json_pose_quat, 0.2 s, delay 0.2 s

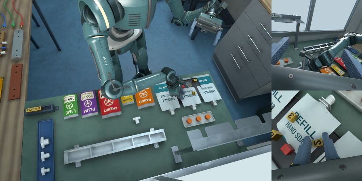R 502 23 35, 54 32 -78, 51 -86 0, 25. L 389 138 342, 42 -90 -7, -90 -43 2, 110. Base. Camera 572 -488 879, -28 33 -90, 65 76 8
{"right": {"position": [0.502, 0.023, 0.035], "rotation": [0.088, -0.908, -0.252, -0.323], "gripper": 0.025}, "left": {"position": [0.389, 0.138, 0.342], "rotation": [0.371, 0.621, -0.386, 0.572], "gripper": 0.110}, "base": [0.000, 0.000, 0.000]}

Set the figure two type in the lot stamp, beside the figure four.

{"right": {"position": [0.502, 0.023, 0.039], "gripper": 0.000}}
